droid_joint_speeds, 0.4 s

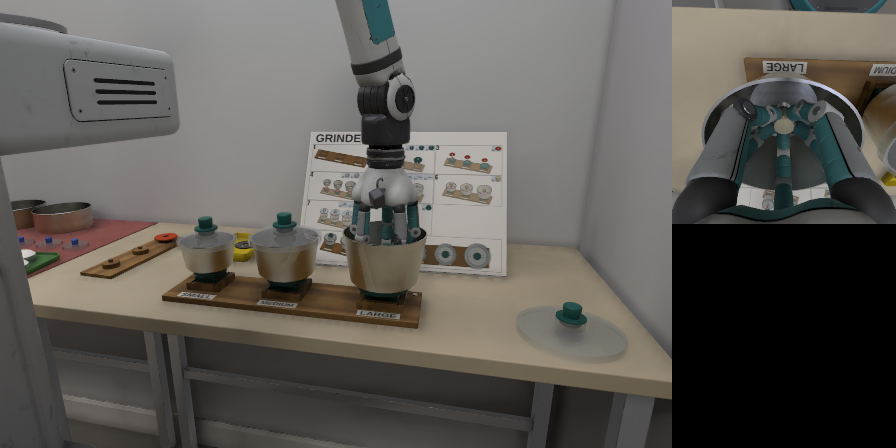R joints 36 48 110 0 22 -73, 446 -282 97, 0 0 -100, 80 60 0, 21, tips 0 -18 145, 17 -5 146, 11 15 145, -12 15 146, -18 -6 146. Torso joints 834. Base. Camera -237 -368 346, 93 23 -27, 24 -97 -1

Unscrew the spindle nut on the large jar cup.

[0.00, 0.00, 0.00, -0.01, 0.00, -1.89, 0.96, 0.000, 0.000, 0.000, 0.000, 0.000, 0.000, 0.000, 0.000, 0.000, 0.000, 0.000, 0.000, 0.000, 0.000, 0.000, 0.000, 0.000, 0.000, 0.000]
